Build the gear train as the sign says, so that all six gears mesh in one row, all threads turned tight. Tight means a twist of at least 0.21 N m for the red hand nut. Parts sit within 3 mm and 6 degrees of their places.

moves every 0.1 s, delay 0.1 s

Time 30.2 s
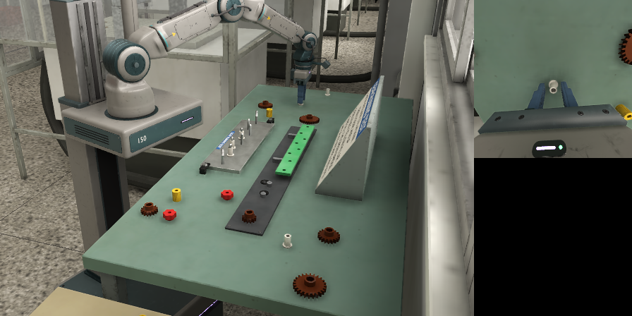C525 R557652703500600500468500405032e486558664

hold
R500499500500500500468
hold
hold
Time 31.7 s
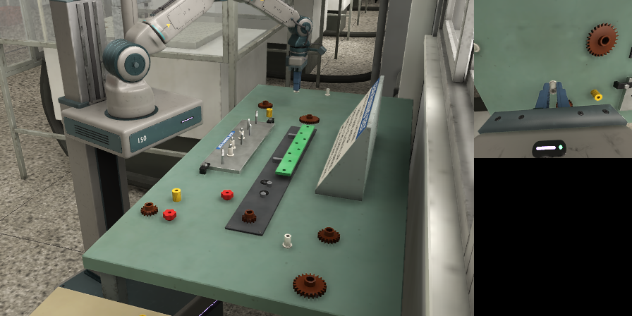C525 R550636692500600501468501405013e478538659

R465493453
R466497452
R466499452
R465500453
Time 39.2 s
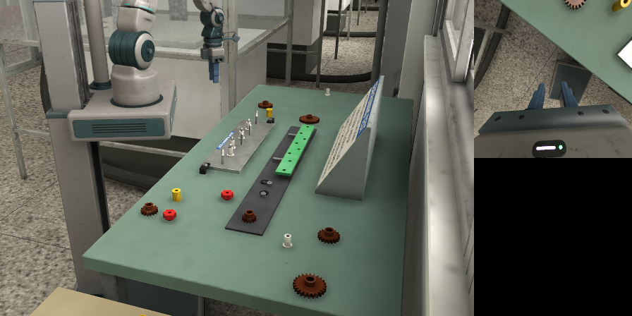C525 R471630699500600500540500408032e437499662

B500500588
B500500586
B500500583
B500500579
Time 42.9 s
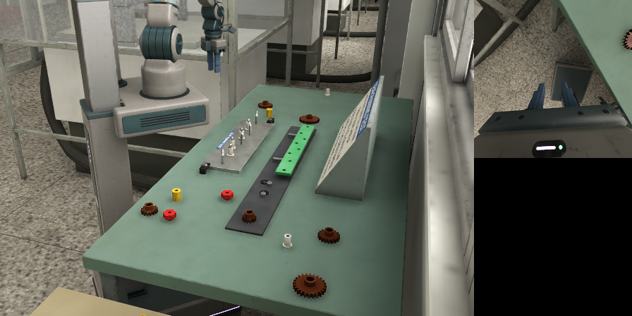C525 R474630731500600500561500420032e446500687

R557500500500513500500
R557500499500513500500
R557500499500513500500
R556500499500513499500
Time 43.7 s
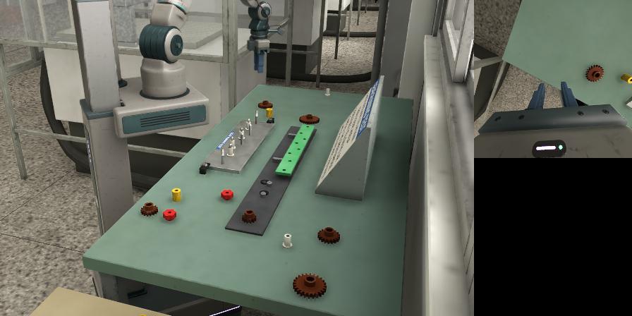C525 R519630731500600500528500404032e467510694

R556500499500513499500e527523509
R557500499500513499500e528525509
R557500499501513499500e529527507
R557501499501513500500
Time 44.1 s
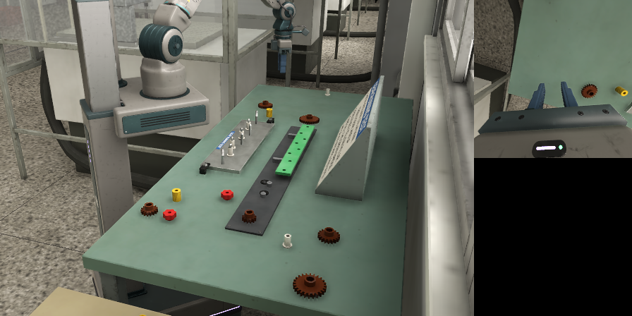C525 R542630730500600499510499401032e479520698

R556501499500513500500
R556501499500513500500
R556505499500513499500
R555510499500512499500
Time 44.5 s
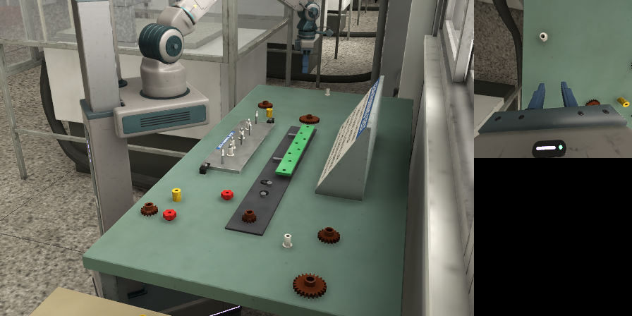C525 R565630730499600500491499400032e492534699

R549519500500512499500
R541526500501511499500
R528528500501510499500
R516526500501508500500
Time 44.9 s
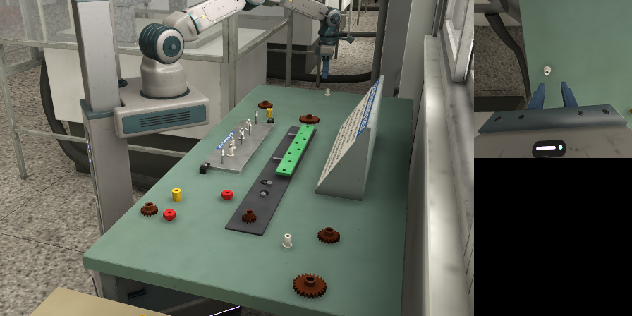C525 R585637730500600499475499403032e507555697

R507519501
R503513501
R501505501500500499500
hold
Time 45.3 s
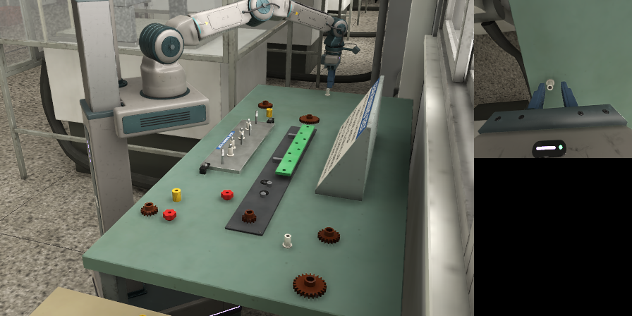C525 R589645730499600500468500405032e512566695

hold
R500500499
hold
hold
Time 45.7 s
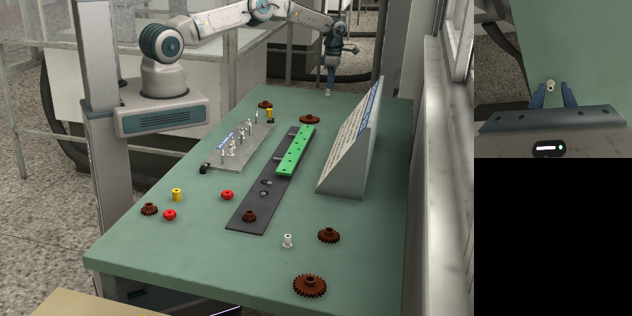C525 R589646730500600500468500405032e511566695

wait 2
R497501505
R494504509
R495510508
R498516503
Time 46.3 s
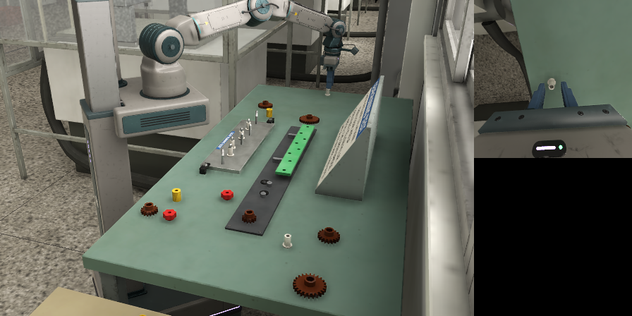C525 R588646731500600500468500405032e511566696

R500516500
R500511500
R500506500
hold
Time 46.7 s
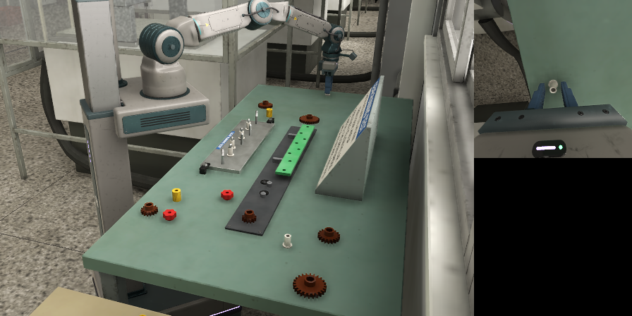C525 R588652732500600500468500405032e511569697

hold
R500499500500500500468
hold
hold
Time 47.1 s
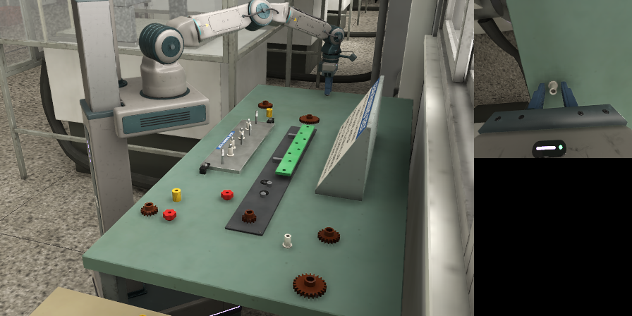C525 R588653732500600500468500405025e511570697

hold
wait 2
R499491500
R498481500500498500500
R491470500500496500500
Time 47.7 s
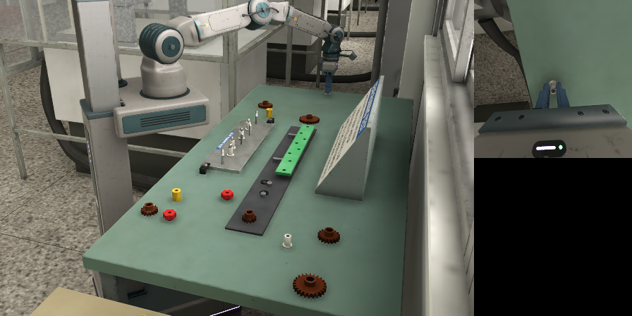C525 R588651732500600500468500405013e511569697

R481466501500494500500
R468465502500492500500
R458470501500491500500
R451478501500491500500e462447509
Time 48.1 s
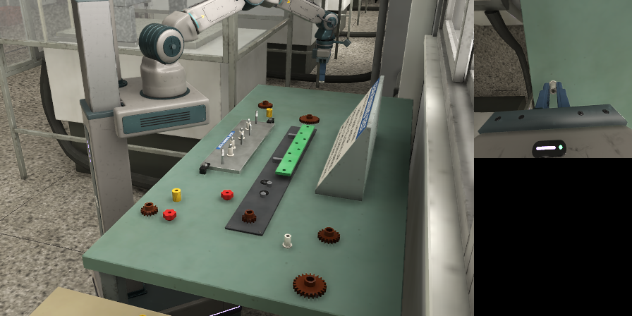C525 R578638733500600500477500403013e504552699

R448485501499491500500
R445492501499491501500
R445496501499491501500
R445499500500491501500
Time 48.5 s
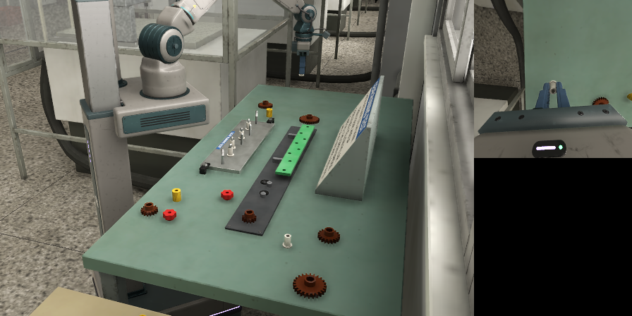C525 R557632733500600500490500401013e489532701

R445499501500491500500
R444500501500491500500
R445499502500491500500
R445500502500491501500
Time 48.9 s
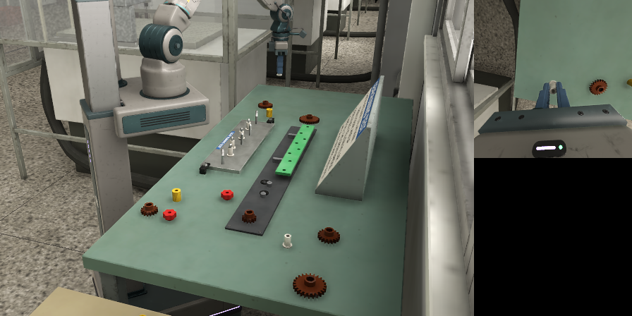C525 R534632734501600500502500400013e476520700

R445500502499491501500
R445500501499491501500
R445499501500491500500
R448499501500491500500
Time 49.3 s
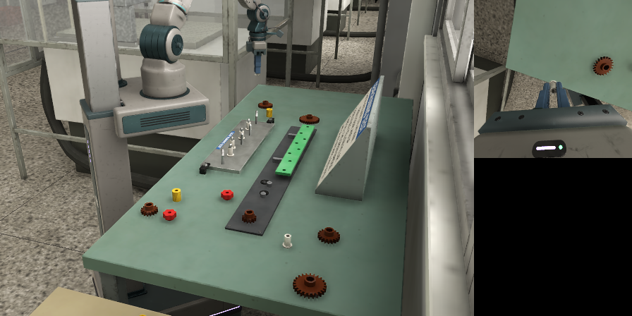C525 R512632735500600500515500401013e464512698

R452500501500492500500
R461500502500494500500
R470500501500495501500
R483499500
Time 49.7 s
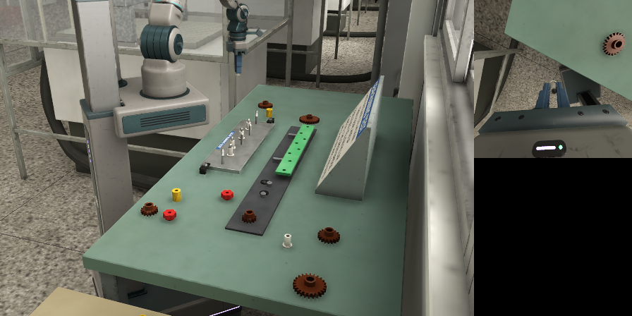C525 R494632735501600500525500403013e455507695

hold
R500500500500500500500
hold
B500500501
B500500507
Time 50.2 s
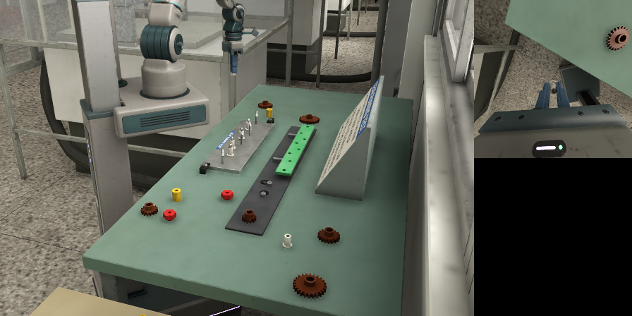C525 R491632735500600500527500404013e453506694

B500500517
B500500531
R499500501 B500500544
B500500555
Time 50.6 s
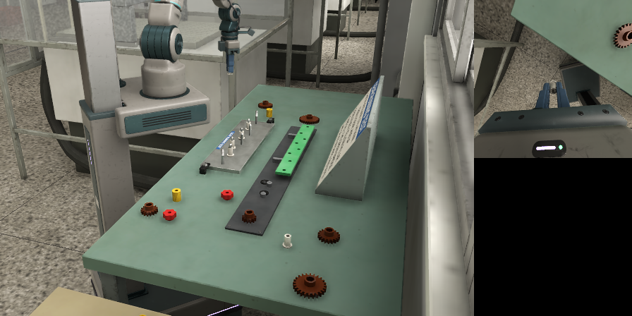C525 R485632739500600500532500405013e450506695

B500500564
R499499500 B500500571
B500500577
B501500581
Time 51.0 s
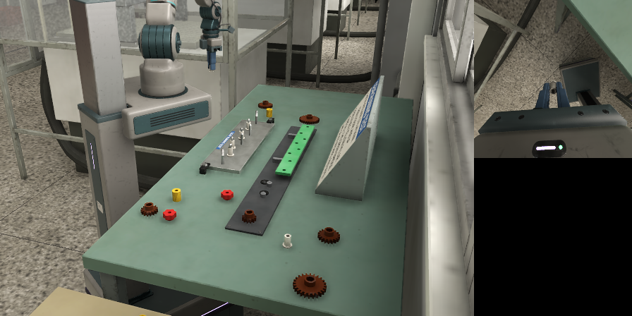C525 R465632749500600500549500413013e439506699

B501500584
R500500500 B501500584
B501500583
B501500577
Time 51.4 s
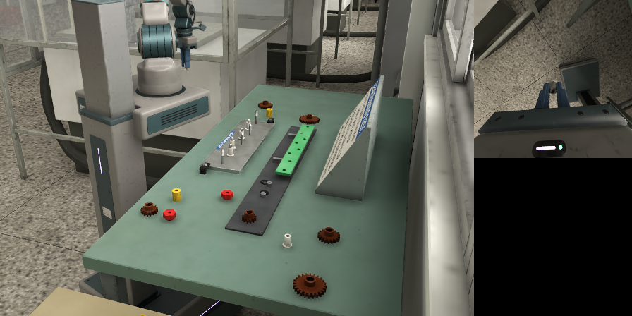C525 R437632756500600500568500427013e423506702

B501500572
B501500563
B502499554
R501500500 B502499543
